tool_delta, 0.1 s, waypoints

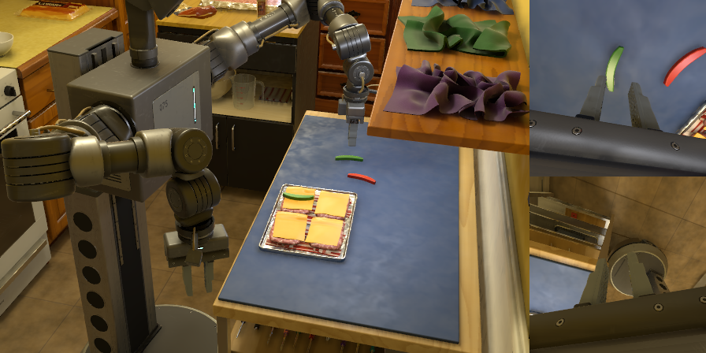R -116 802 945, 0 100 0, -96 0 -29, 26. L 255 835 1623, 0 100 0, -8 0 -100, 30. Base. Camera 916, 1 51 86, 100 -1 0

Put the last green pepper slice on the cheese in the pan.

R500500500500500499500 L499495525 B500500500
